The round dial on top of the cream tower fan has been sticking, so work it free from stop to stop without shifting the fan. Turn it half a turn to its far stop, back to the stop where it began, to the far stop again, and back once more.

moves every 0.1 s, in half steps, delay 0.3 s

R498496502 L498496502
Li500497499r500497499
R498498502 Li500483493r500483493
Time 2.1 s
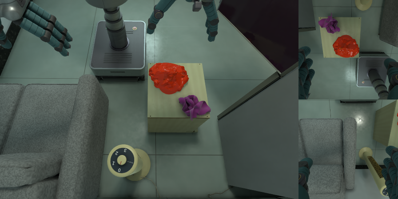C567 R388622365500600500600500498202t500381732i537616735m500616735r463616735e374462450 L530616377500600501400500502202t500620732i537383734m500383734r463383734e520458464

Li500472487r500472487
Li500462478r500462478
Li500473482r500473482
Li500481486r500481486
Li500490492r500490492
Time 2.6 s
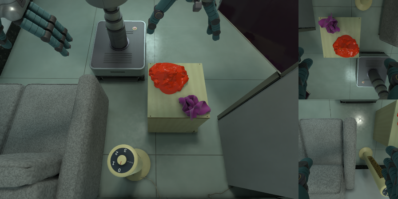C567 R388622365500600500600500498202t500381732i537616735m500616735r463616735e374462450 L530616377500600501400500502202t500620732i537362726m500383734r463362726e520458464

hold
Lt500499500m500501500
L486494481494500501500t500494500m500506500
L469490449488500499500t500488500m500512500
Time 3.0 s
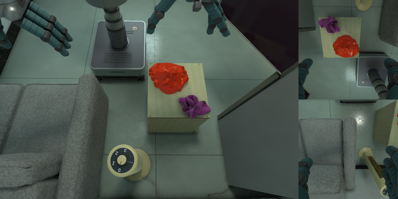C567 R388622365500600500600500498202t500381732i537616735m500616735r463616735e374462450 L530616377500600501400500502202t500620732i537336707m500383734r463336707e520458464

L454488424484500500500t500489500m500512500
L449490417482500500500t500490500m500511500
L453490416480500498500t500493500m500511500
L453490418478500498500t500494500m500511500
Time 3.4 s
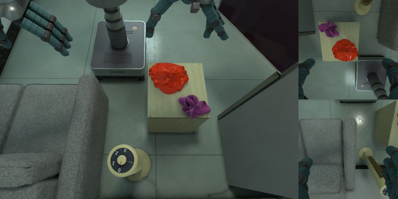C567 R388622365500600500600500498202t500381732i537616735m500616735r463616735e374462450 L526615370499600496400500502190t500611732i537338709m500392735r463338709e519459463

L451490421478500500500t500494499m500511499
L451490421478500500500t500493499m500511500
L453490420478500500500t500492499m500512500
L453490418478500500500t500492500m500513500
